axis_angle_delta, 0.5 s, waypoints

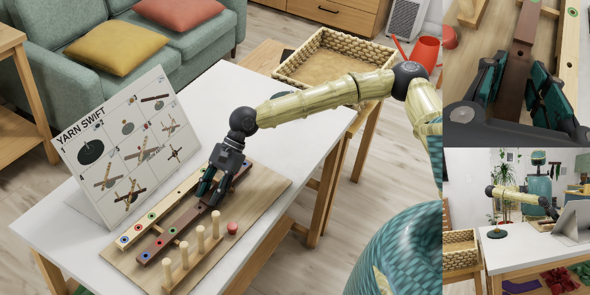R 645 122 44, -21 65 -73, 95 31 0, 38. Base. Camera -99 581 1051, 61 -41 -68, -55 -83 1

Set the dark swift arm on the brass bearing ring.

position: 0.0 0.0 1.6; gripper: 2.0
base: 0.0 0.0 0.0
